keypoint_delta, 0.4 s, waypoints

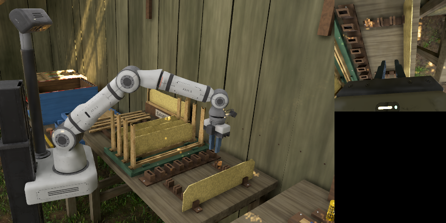R 222 562 1091, 0 100 0, 59 0 -81, 24. Base. Camera 748, 1 34 94, 100 -3 0

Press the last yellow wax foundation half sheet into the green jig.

R530540429500500502500500502 B500500500
